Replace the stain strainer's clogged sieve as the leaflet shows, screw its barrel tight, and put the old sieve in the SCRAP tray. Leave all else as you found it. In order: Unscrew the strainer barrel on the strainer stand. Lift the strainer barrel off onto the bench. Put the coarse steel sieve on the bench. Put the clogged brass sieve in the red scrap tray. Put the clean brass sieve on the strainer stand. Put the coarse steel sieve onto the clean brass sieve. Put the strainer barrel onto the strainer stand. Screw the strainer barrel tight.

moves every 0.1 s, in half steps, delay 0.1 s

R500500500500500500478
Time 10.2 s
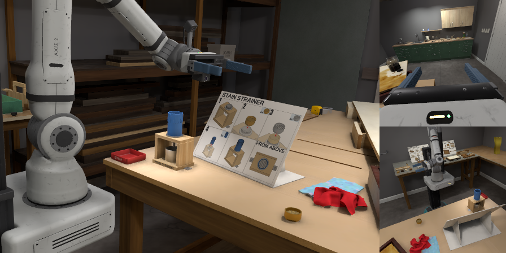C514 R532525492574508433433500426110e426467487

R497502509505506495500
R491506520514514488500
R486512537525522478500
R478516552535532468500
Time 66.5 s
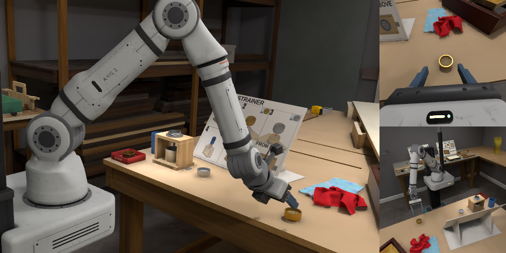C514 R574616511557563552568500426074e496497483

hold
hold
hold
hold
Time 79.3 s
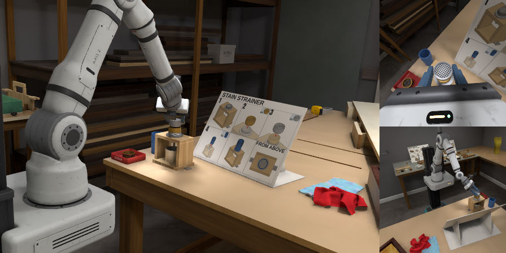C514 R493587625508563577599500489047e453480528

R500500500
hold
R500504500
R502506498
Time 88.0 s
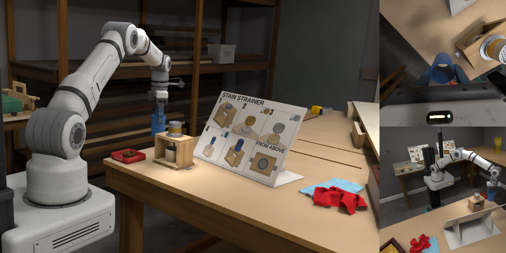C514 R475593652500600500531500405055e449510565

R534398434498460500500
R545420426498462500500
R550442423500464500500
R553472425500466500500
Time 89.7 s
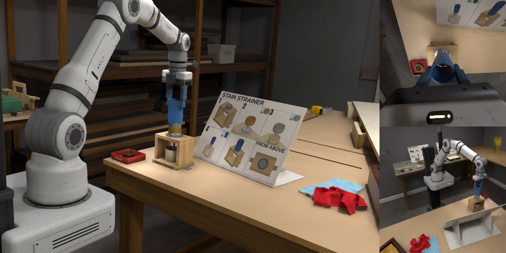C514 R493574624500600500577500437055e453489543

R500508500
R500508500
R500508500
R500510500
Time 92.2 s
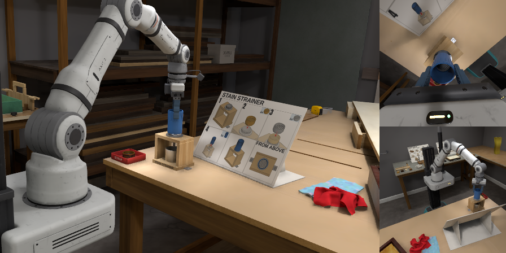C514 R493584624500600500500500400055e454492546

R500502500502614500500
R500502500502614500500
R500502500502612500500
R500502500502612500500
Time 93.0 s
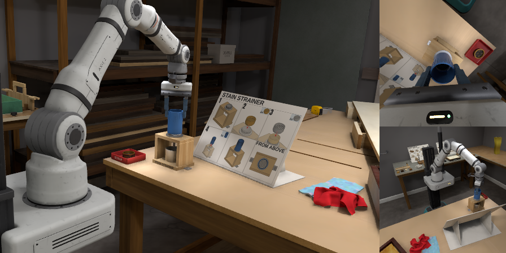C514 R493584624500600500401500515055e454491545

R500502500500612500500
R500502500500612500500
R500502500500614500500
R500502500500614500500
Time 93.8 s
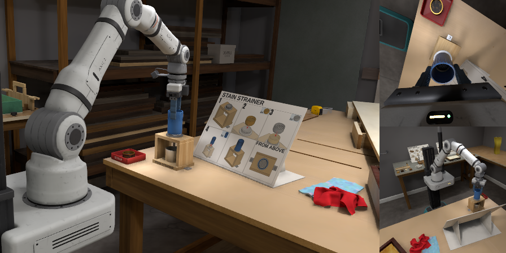C514 R492584624500600500530500595055e454492546

R500502500500566500500
R500502500500524500500
hold
hold
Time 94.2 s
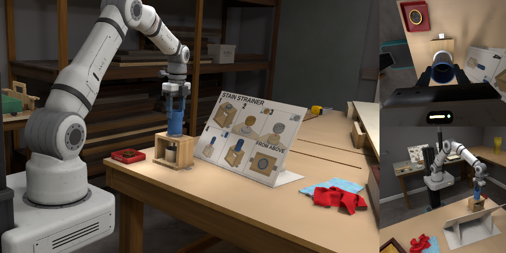C514 R492584624500600500565500576055e454492546

R500500500500500500500
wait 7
R500498500500500500514
R500500500
hold
hold
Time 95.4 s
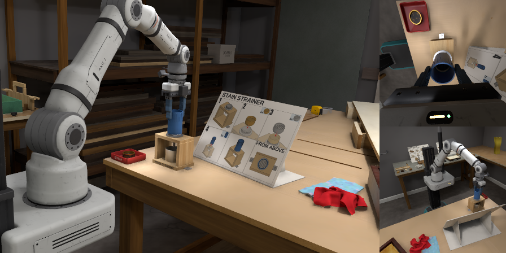C514 R493584624500600500565500576064e454492546

hold
R500500500500468500500
R500500498500420500500
R500502498500390500500
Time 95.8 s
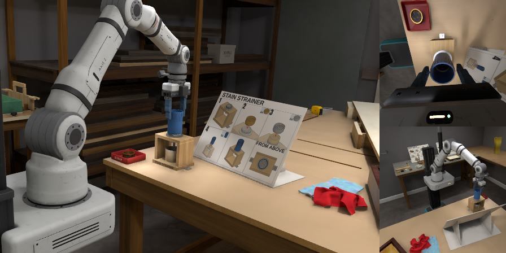C514 R493584624500600500558500582069e454492546

R500500500500382500500
R500500500500382500500
R500498500500382500500
R500498500500382500500
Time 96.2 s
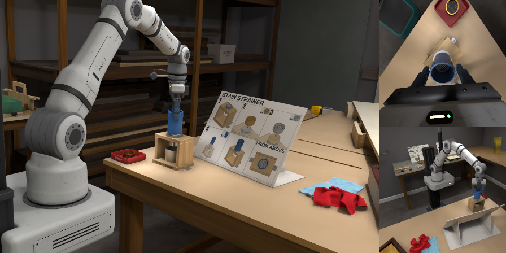C514 R493585624500600500476500597069e454492546

R500498500500382500500
R500500500500382500500
R500500498500382500500
R500500498500382498500
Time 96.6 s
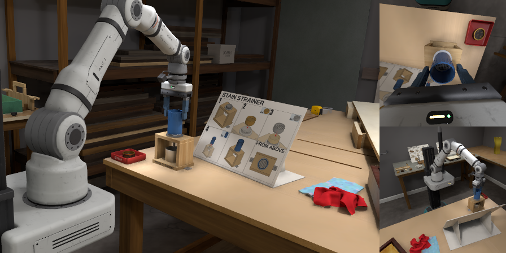C514 R493585624500600500409500541069e454492546

R500500500500382498500
R500498500500382500500
R500498500500382500500
R500500500500382500500
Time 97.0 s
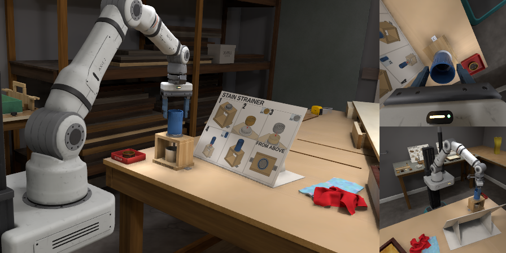C514 R493585624500600500411500455069e454491545

R498500500500382500500
R500500500500382500500
R500498500500382498500
R500498500500382498500
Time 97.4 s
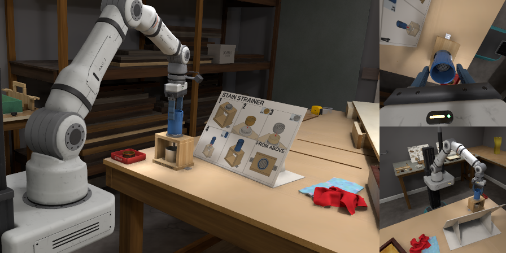C514 R492585624500600500480500402069e454492546

R500500500500382500460
R500500498500412500460
R500500498500460500460
R500498500500492500460
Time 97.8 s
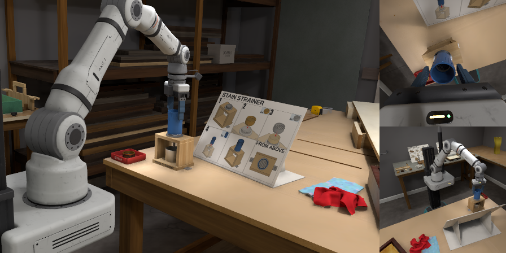C514 R493585624500600500557500418067e454492546

R500500500500500500460
R500500500500500500490
R500500500500502500490
R500500500500530500490
R500500500500576500500
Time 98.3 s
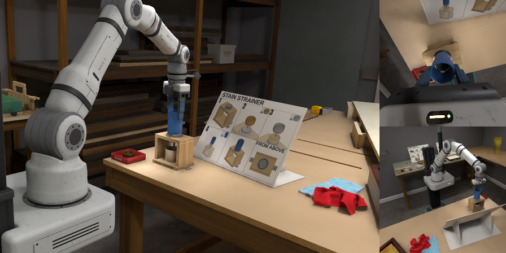C514 R492584624500600500560500420056e454491545

R500500500500604500500
R500500500500612500500
R502500500500614500500
R502502500500614500500
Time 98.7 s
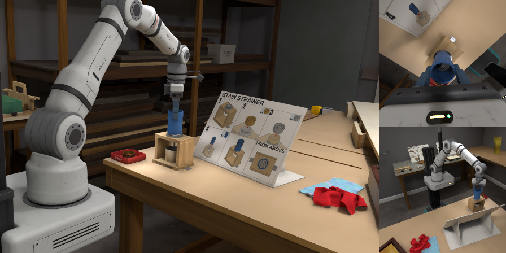C514 R492584624500600500506500400055e454492546

R502502500500614500500
R502502500500614500500
R500502500502612500500
R500502500502612500500
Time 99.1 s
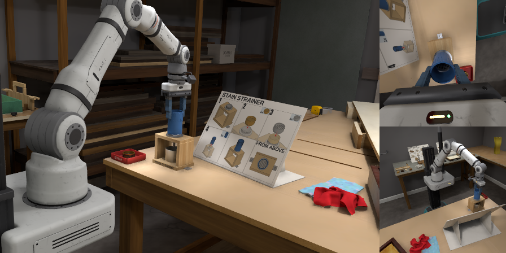C514 R492585624500600500421500439055e454492546

R500502498500614500500
R500502498500614500500
R500502498500614500500
R500502498500614500500
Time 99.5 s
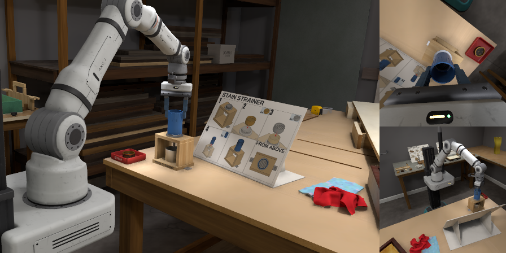C514 R493585624500600500402500520055e454492546

R500502498500612500500
R500502498500612500500
R500502498500614500500
R498502500500614500500
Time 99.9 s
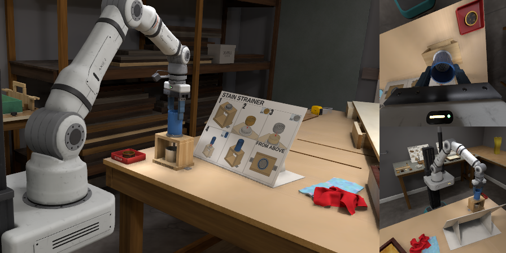C514 R493585624500600500451500587055e455492546

R498502500500614500500
R498502500500614500500
R498502500500612500500
R498502500500612500500
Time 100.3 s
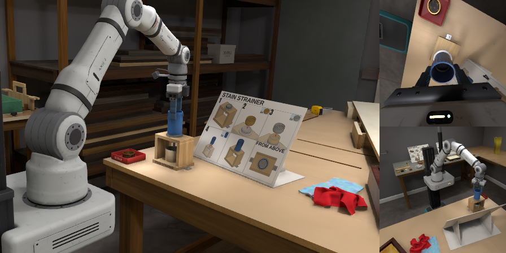C514 R493585624500600500535500594055e455492546

R498500500500584500500
R498500500500538500500
hold
hold
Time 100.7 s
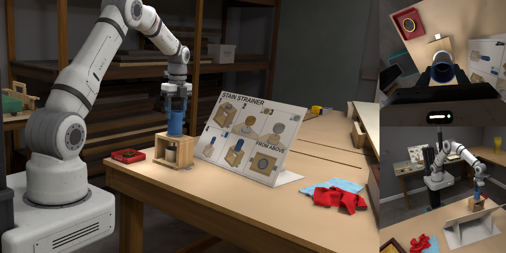C514 R493585624500600500581500559055e454492546

R498500500500500500514
hold
hold
R500500500
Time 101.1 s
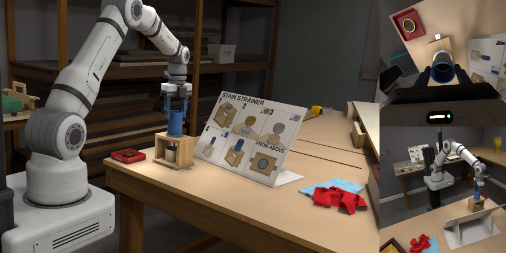C514 R492585624500600500581500558065e454492546

R502500500500488500500
R500500500500446500500
R500498500500402500500
R500498500500384500500
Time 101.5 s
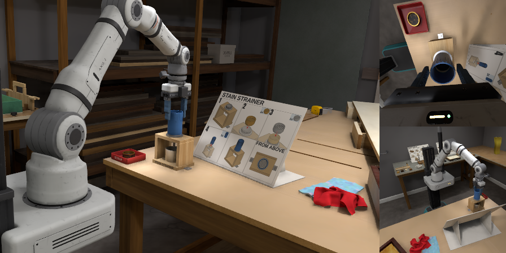C514 R493585624500600500562500579069e454492546

R500500500500382500500
R500500500500382500500
R500500500500382500500
R500498500500382500500
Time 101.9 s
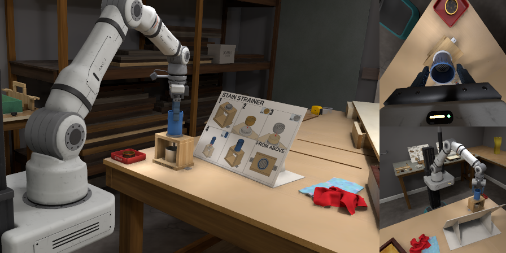C514 R493585624500600500477500597069e454492546

R500498500500382500500
R500500500500382500500
R500500498500382500500
R500500498500382498500
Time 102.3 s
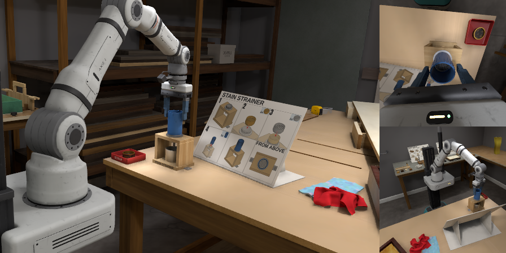C514 R493585624500600500410500543069e454492546

R500498500500382498500
R500498500500382500500
R500500500500382500500
R500500500500382500500
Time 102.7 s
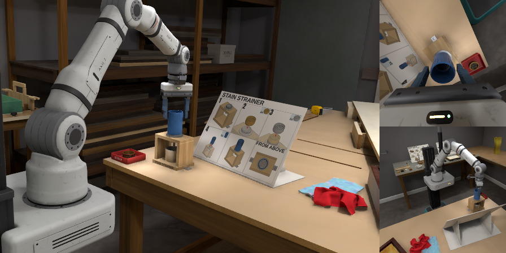C514 R493585624500600500406500467069e454492546

R498500500500382500500
R500500500500382500500
R500500500500382498500
R500498500500382498500
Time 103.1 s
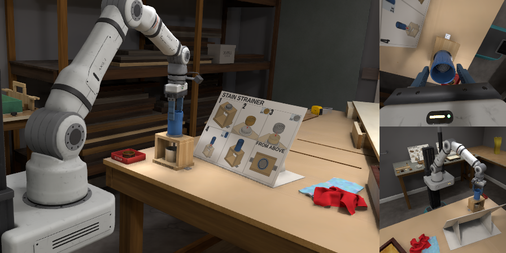C514 R493585624500600500478500403069e454492546

R500498498500392500460
R500500498500436500460
R500500500500480500460
R500498500500498500460
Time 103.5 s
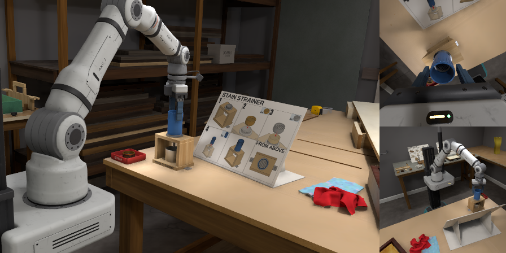C514 R493585624500600500539500408063e454492546

R500500500500500500460
R500500500500500500490
R500500500500512500490
R500500500500554500490
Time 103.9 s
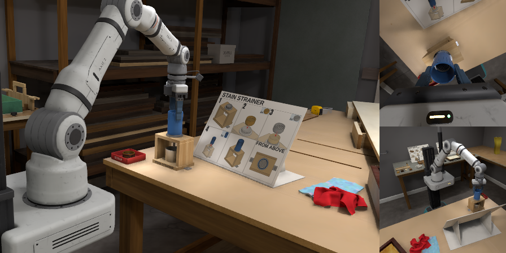C514 R493585624500600500538500407056e454492546

R500500500500594500500
R500500500500610500500
R500500500500612500500
R500502500500612500500
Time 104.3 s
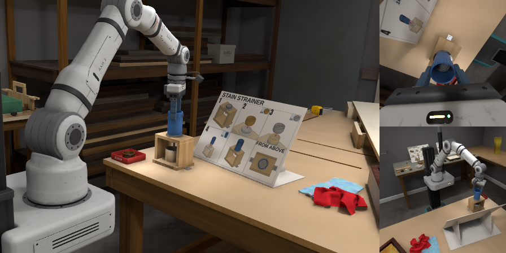C514 R493585624500600500470500404055e454492546

R500502500500614500500
R500502500500614500500
R500502500502612500500
R500502500502612500500
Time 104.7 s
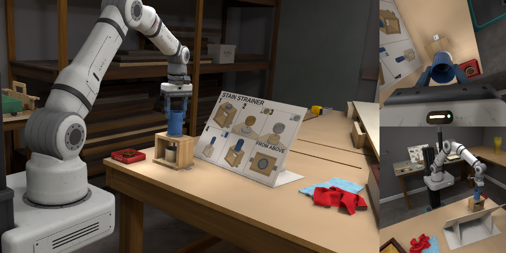C514 R493585624500600500408500460055e454492546

R500502500500614500500
R500502500500614500500
R500502500500614500500
R500502500500614500500
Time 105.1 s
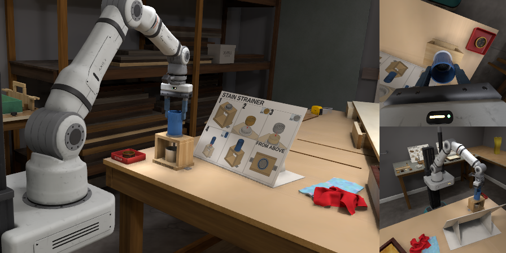C514 R493585624500600500410500543055e454492546

R500502500500614500500
R500502500500612500500
R500502500500612500500
R500502500500614500500
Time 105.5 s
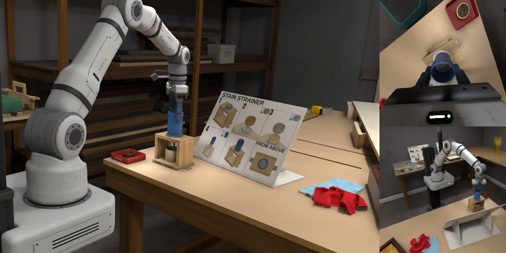C514 R493585624500600500474500596055e455492546

R500502500500614500500
R500502500500614500500
R500502500500614500500
R500502500500614500500
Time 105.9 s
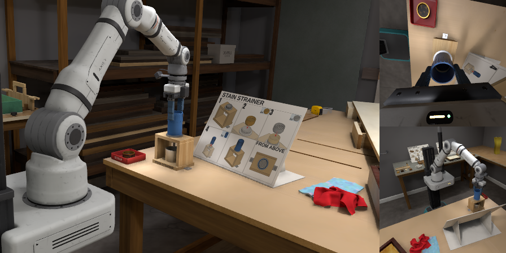C514 R493585624500600500556500583055e455492546

R500502500500602500500
R500502500500560500500
R500502500500520500500
hold
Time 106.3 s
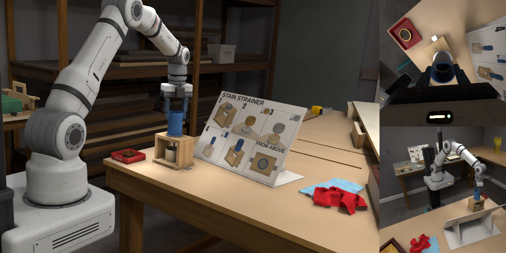C514 R493585624500600500593500537055e455492546

hold
R500502500500500500514
hold
hold
R500500500
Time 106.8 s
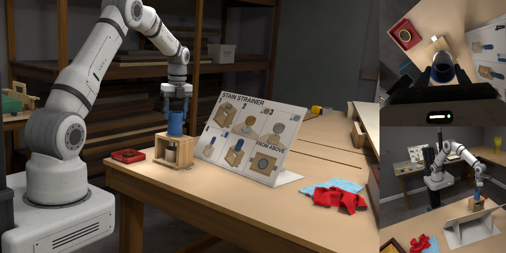C514 R493586624500600500593500536063e455492546

hold
hold
R500500500500488500500
R500500500500444500500
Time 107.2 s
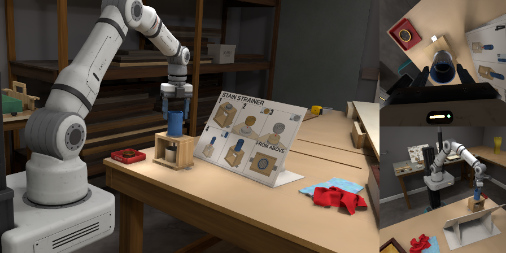C514 R493586624500600500593500538069e455492546

R500498500500404500500
R500498500500386500500
R500500500500384500500
R500500500500384500500
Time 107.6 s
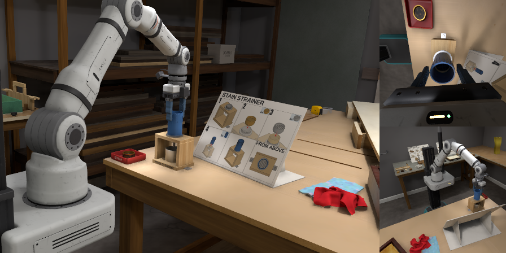C514 R493586624500600500546500589069e455492546

R500500500500382500500
R500498500500382500500
R500498498500384500500
R500500498500384500500
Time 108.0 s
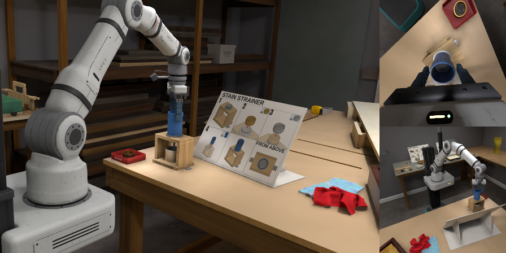C514 R493586624500600500460500592069e455492546

R500500500500384500500
R500500500500384500500
R500500500500382500500
R500498500500382498500
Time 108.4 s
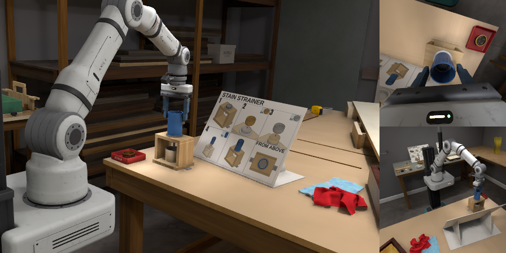C514 R493586624500600500404500527069e455492546

R500498500500384498500
R498500500500384500500
R500500500500384500500
R500500500500382500500
